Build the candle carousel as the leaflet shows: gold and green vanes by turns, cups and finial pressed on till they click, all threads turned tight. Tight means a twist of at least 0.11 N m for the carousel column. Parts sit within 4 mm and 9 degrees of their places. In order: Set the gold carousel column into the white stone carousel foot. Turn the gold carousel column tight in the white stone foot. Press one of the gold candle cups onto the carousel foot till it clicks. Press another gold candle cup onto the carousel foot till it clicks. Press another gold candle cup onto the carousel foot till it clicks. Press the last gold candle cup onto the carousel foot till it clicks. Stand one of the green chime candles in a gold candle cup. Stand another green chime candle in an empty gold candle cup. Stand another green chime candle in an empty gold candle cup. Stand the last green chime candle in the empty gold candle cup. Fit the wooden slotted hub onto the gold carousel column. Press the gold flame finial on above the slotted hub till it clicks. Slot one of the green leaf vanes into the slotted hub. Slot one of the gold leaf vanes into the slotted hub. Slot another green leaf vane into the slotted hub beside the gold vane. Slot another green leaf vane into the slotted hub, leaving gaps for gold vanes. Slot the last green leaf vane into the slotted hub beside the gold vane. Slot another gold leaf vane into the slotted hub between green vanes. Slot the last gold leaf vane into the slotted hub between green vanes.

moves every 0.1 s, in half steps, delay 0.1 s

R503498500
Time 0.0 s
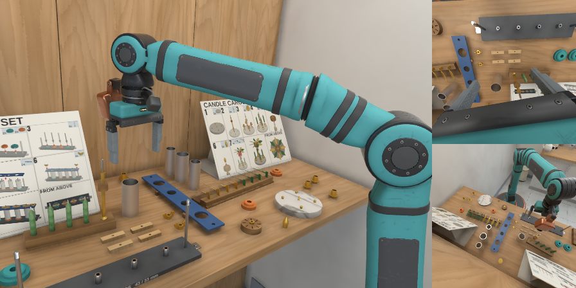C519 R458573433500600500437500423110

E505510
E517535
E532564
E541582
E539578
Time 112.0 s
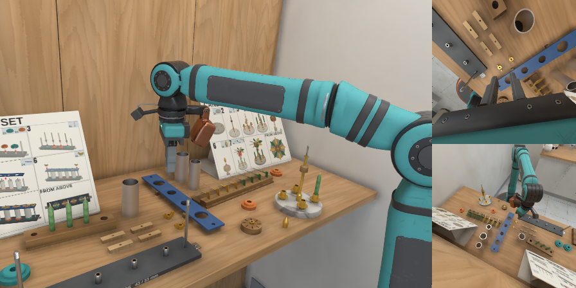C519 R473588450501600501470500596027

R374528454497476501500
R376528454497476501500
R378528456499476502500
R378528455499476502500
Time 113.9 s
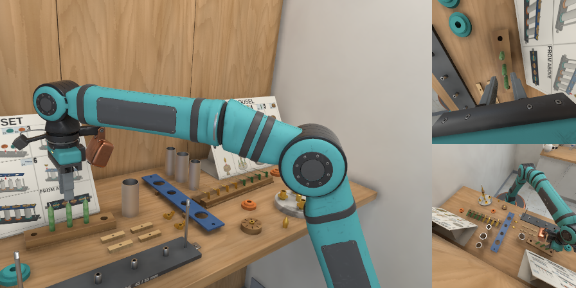C519 R417601430500600500438500578028

hold
R506496502
hold
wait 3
R503508502
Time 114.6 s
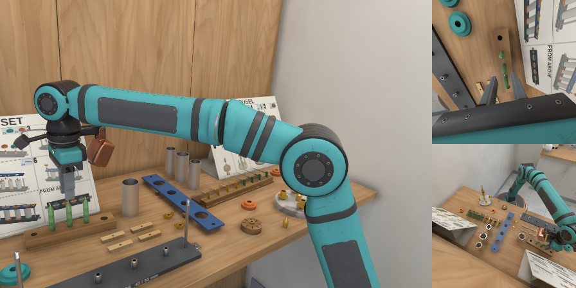C519 R417601431500600500438500578028

R505522504
R505540504
R503550502
R502548501
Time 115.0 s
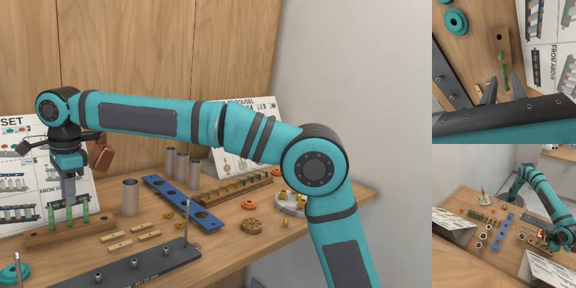C519 R417606431500600500438500578028

R503540500
R503522500
hold
hold
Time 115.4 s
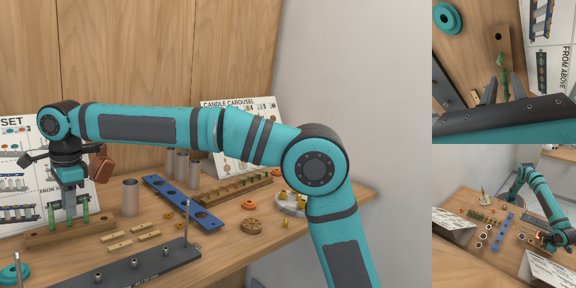C519 R417613431500600500438500578028

R503498500500500500480
hold
hold
hold
hold
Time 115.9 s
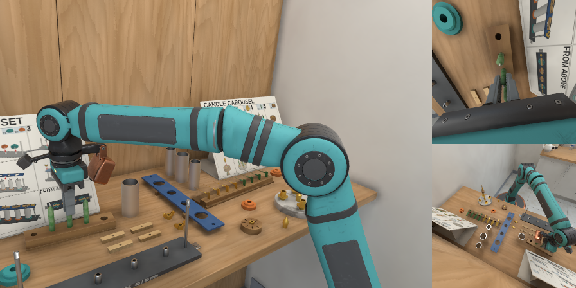C519 R417613431500600500438500578011

R503496500500500500497
R503496500500500500497
R502496501500500500497
R502496501499500502505
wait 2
R504498501500500500500
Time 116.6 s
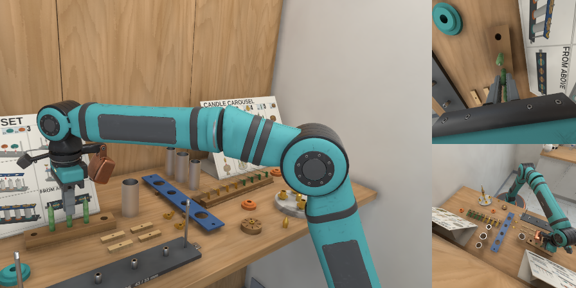C519 R417613431500600500438500578011

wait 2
R503496500
hold
R503494500
R503478500
R503454500
R503416500
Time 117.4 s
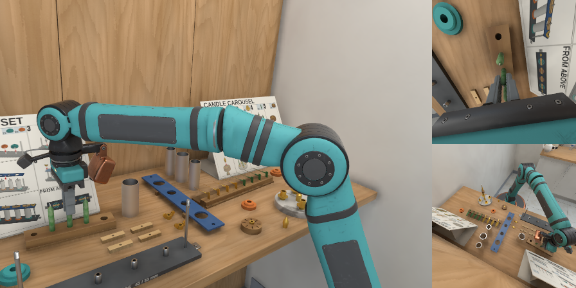C519 R417612431500600500438500578011

R504388501
R513370506
R528370512500498500500
R557390525500496500500
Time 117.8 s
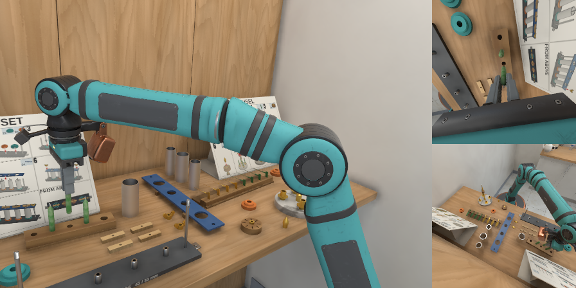C519 R418596431500600500438500578011

R585416538500494500500
R609452550500492500500
R621478554500490500500
R625496557500490500500
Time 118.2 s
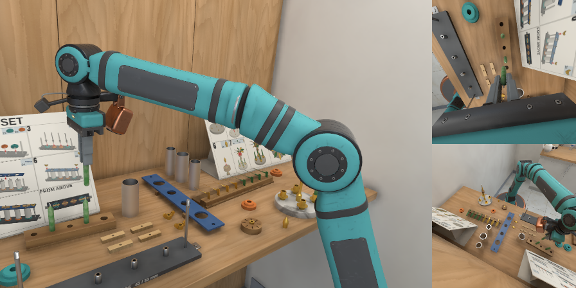C519 R430580437500600500435500576011

R627502556500490500500
R624504557500492500500
R625504557501492499500
R626504557501490499500
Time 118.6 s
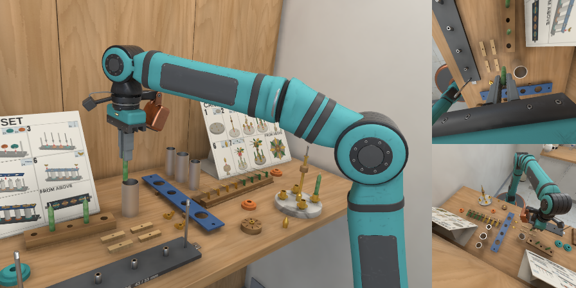C519 R451580447499600499431500572011

R626504557501490499500
R625502556500490500500
R624502556501490499500
R625502556501490499500
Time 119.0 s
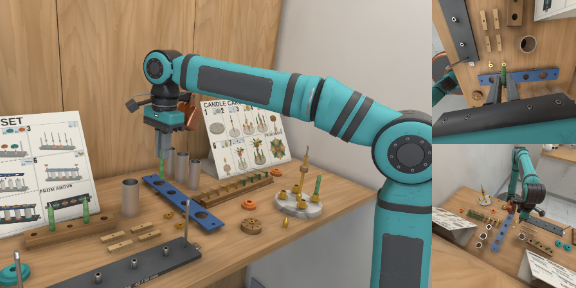C519 R473581457500600499427500568011

R626504557501490499500
R625504556500492500500
R624504555500492500500
R625502555502492499500
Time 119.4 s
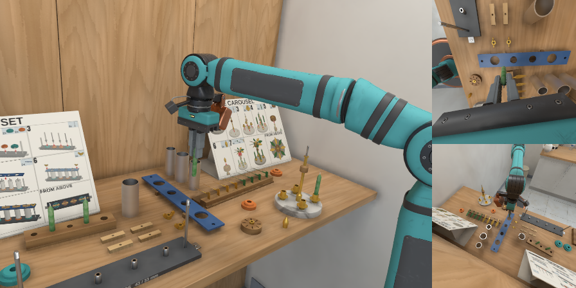C519 R494582467500600499423500563011

R625502556502490499500
R625504557502490499500
R625504556502490499500
R624504555502490499500
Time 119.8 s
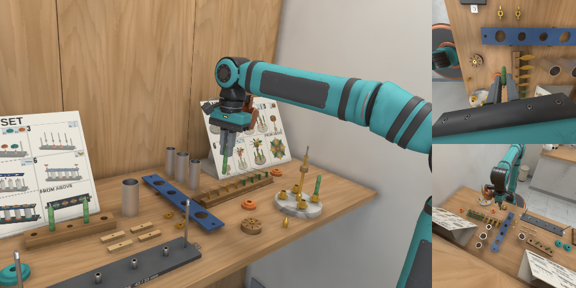C519 R516583476500600499419500559011

R625502556502490499500
R623504556502490499500
R624504557502492499500
R624504556502492499500
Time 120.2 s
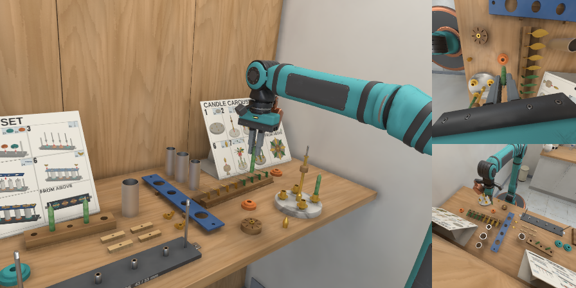C519 R537584486499600499416500554011

R625502557502492499500
R625504555502490499500
R623510555501490497500
R611532550501492497500
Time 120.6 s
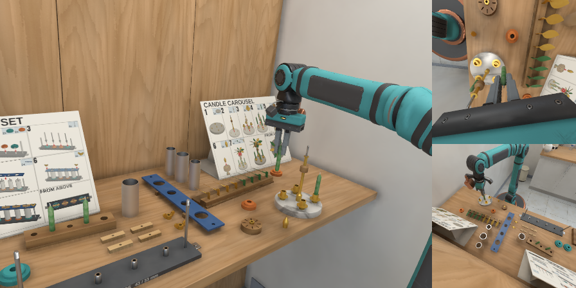C519 R559586496499600500413499549011

R592556543501494497500
R560568527502496499500
R532562513
R511540503
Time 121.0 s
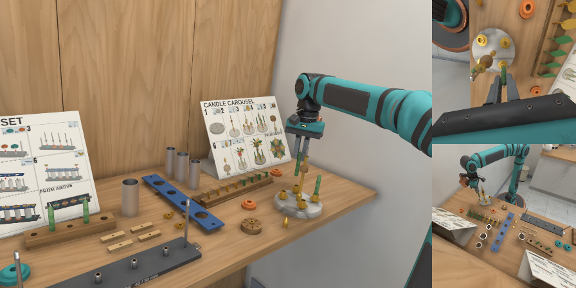C519 R576594504500600499411500546011

hold
hold
hold
hold
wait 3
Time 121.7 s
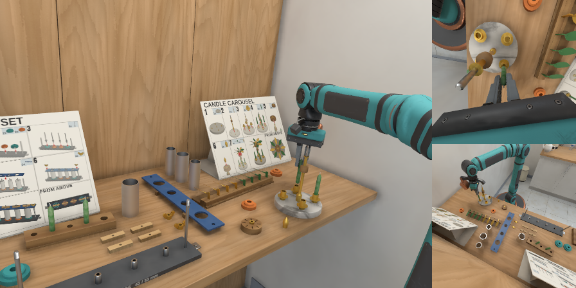C519 R577599505500600500411500545011

hold
hold
hold
R498498496
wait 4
R500502496
R498506496502500499500
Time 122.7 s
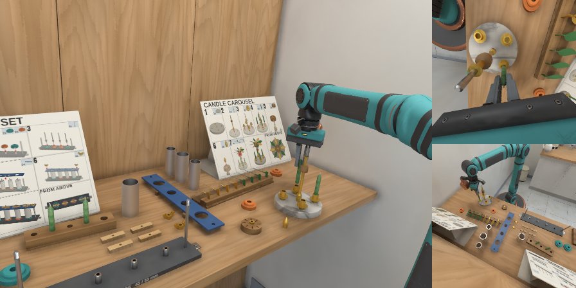C519 R577599505500600500411500545011

R498510496
R499510498
R501510497
R501510497
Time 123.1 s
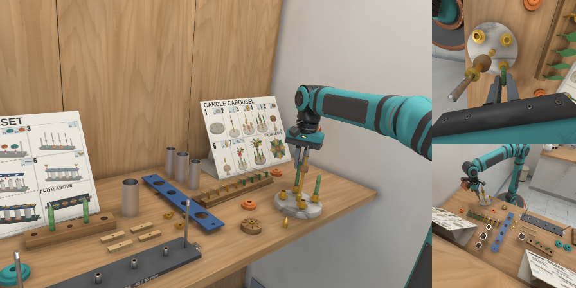C519 R576601504500600501411500545011

R501510497
R501512497
R501512497
R501512497
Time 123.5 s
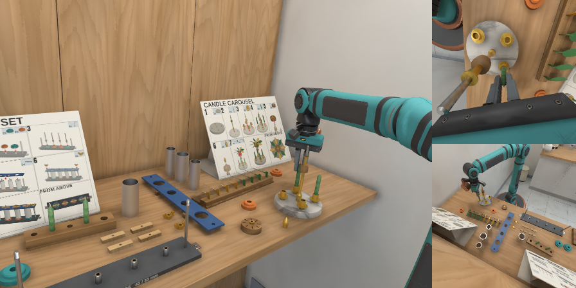C519 R577603504501600501411500545011

R501510497
R499510498
hold
hold
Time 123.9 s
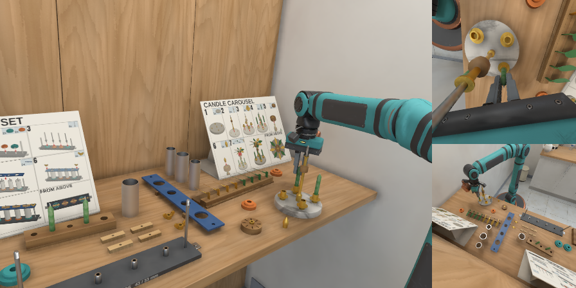C519 R577605504500600501411500545011

R501498497
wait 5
R501498497500500500514
hold
hold
hold
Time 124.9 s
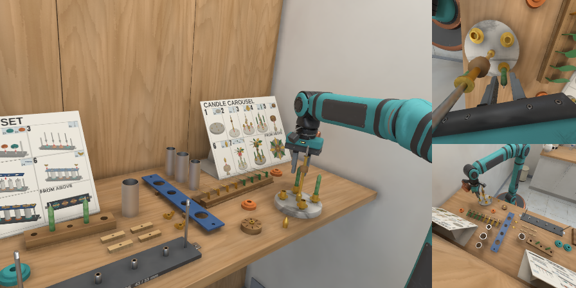C519 R577606504500600501411500545025

hold
hold
hold
hold
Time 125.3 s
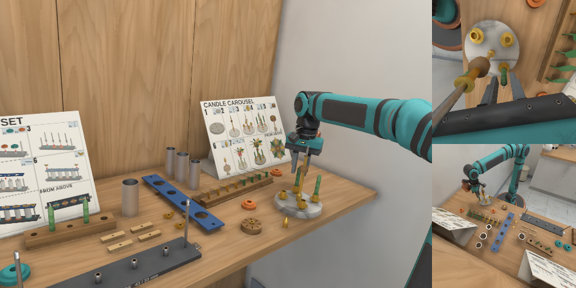C519 R577606504500600501411500545025

hold
hold
hold
R499478498
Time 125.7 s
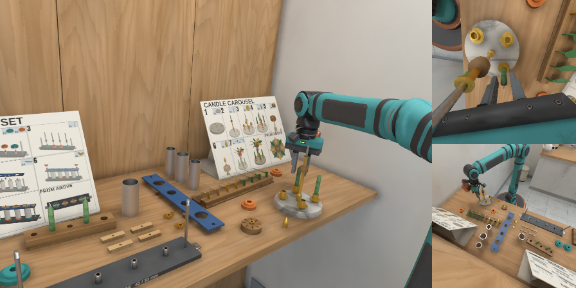C519 R577605504500600501411500545025

R499454498
R501416497
R501388497
R498370496500498500500
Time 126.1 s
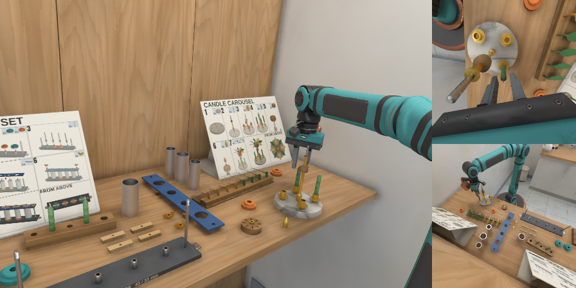C519 R576599504500600501411500545025

R489368492
R463382480500492500500
R435404468500486500500
R405446455500480500500
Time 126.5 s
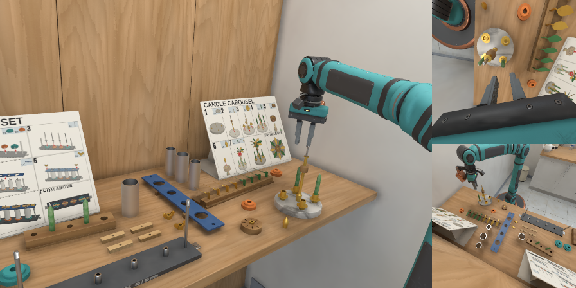C519 R574577503500600501410500544025

R388482448500478500500
R381510444500478500500
R379522441498476501500
R379526442498476501500
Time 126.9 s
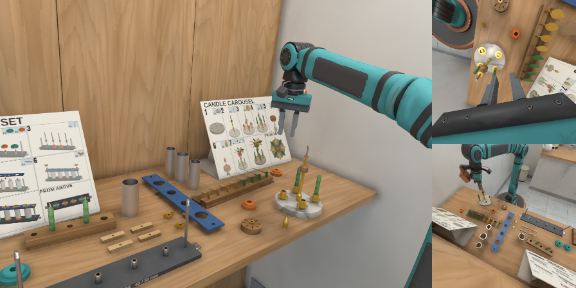C519 R557571496501600501405500533025

R378528443499476502500
R378528443501476502500
R378528441500476502500
R377526442498476502500
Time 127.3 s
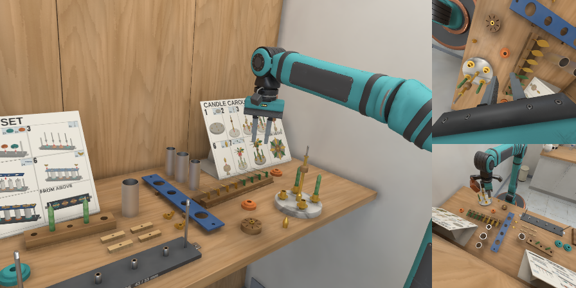C519 R536576486501600501402500518025

R378528443498476502500
R379528443498476502500
R379528443500476502500
R378526443500476502500
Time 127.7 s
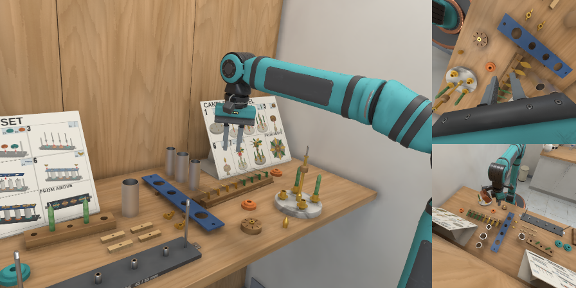C519 R514581476500600501400500504025

R378526444500476502500
R378528444498476500500
R380528443498476500500
R377528443498476502500
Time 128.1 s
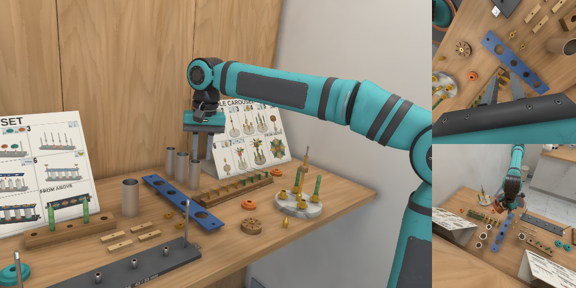C519 R493585467500600501401500489025

R379526442500476502500
R378528443500476502500
R379528445500476502503
R380528444498476501500
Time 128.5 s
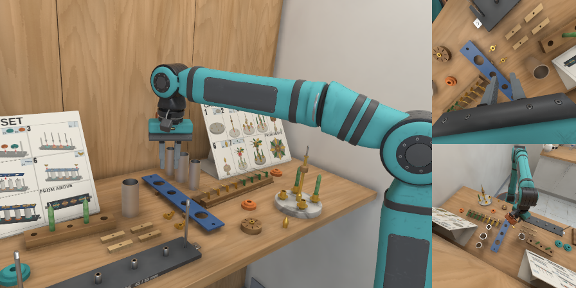C519 R472590457500600501403501475025

R381526444498476501500
R379526444500476500500
R379526446500476500500
R384526446499478502500
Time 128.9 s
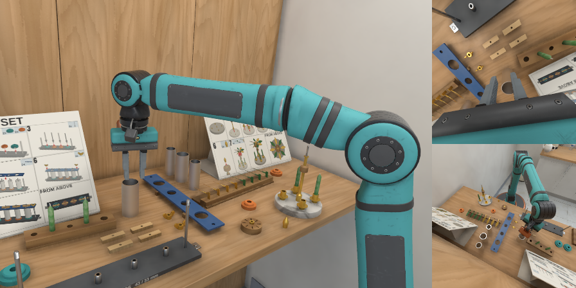C519 R451595448500600500408501461028

R389524448499478502500
R407520457499482502500
R430514466499486502500
R460506481499492502500
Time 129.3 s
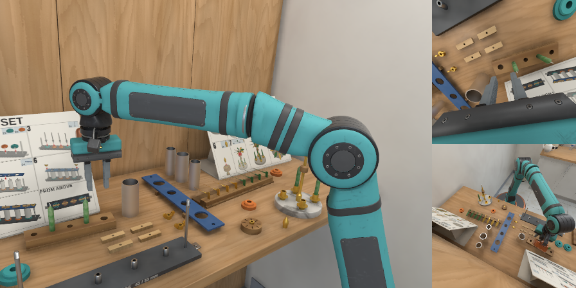C519 R431600439501600501414501449028

hold
hold
hold
hold
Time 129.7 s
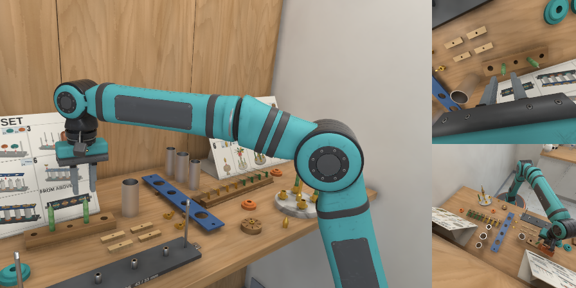C519 R425601436500600500416500446028

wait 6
R505496503
hold
hold
hold
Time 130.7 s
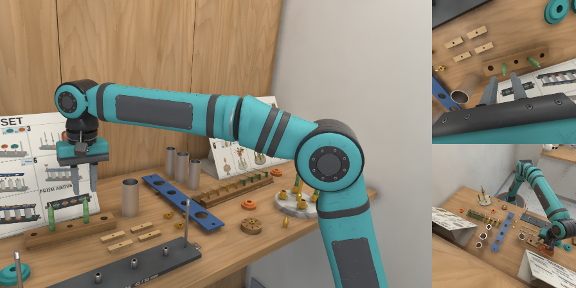C519 R425601437500600500416500446028

hold
R503510499
R502522501
R502542501
R502552501
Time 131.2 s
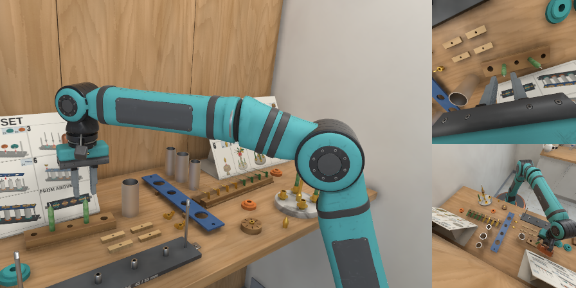C519 R425603437500600500416500446028

R503552499
R503540499
R504522500
hold
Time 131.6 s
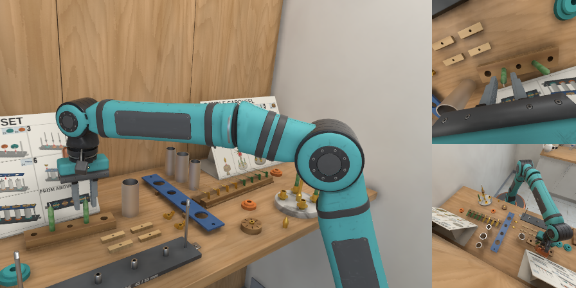C519 R425612437500600500416500446028

hold
hold
R502498501500500500480
hold
hold
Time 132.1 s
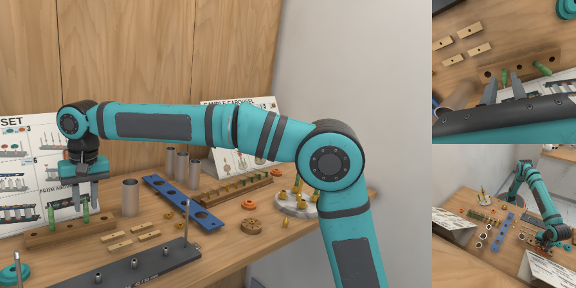C519 R425613437500600500416500446020

R503496499
hold
R503496499500500500497
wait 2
R502478501
R503454499
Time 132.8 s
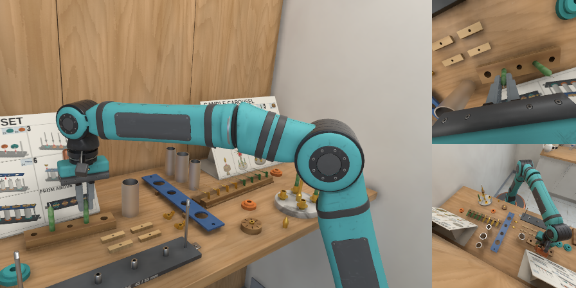C519 R425613437500600500416500446011

R506416502
R512390503500498500500
R532380513500496500500
R557388522500494500500
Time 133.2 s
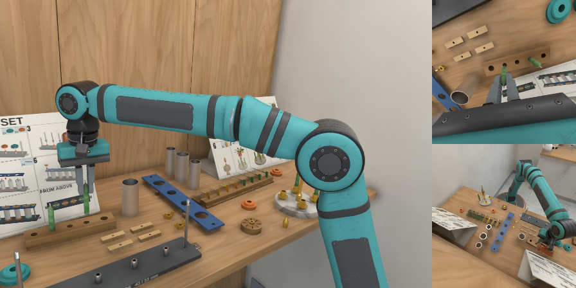C519 R426599437500600500416500446011

R590418535500490500500
R611450543500488500500
R623480548500486500500
R627496549500486500500
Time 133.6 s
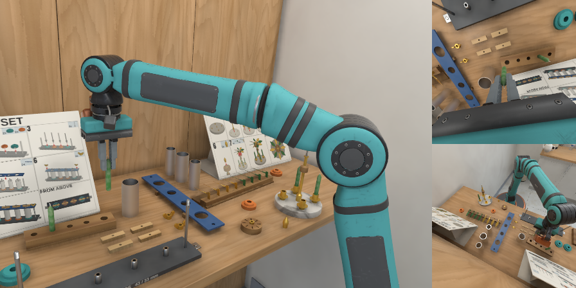C519 R441586443500600500419500441011

R628502549500486500500
R629502550500486500500
R627502550500486500500
R627502551500486500500
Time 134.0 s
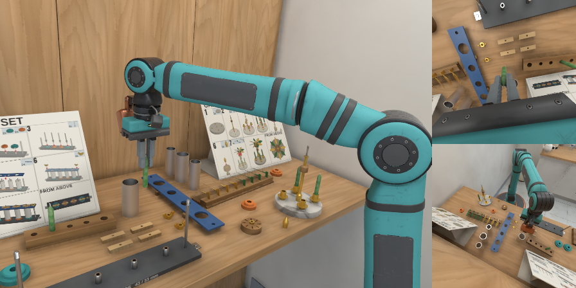C519 R463586452500600500425500434011

R627502550501486499500
R628502551501486499500
R628502549501486499500
R627502549500486500500
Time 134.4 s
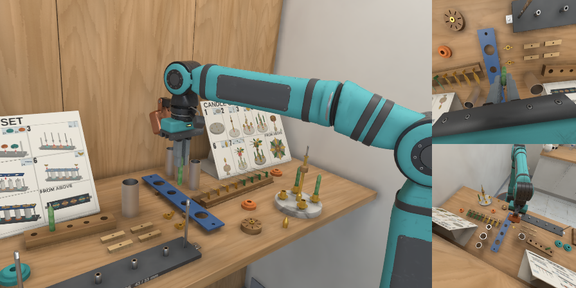C519 R485587460500600500431500428011

R627502548500486500500
R628502549500486500500
R628502550502486499500
R627502550502486499500
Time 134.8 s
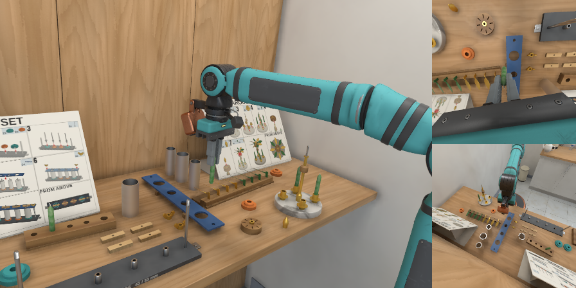C519 R507588469499600499437499422011

R627502550502486499500
R627502549502486499500
R627502549502486499500
R626502549501486497500
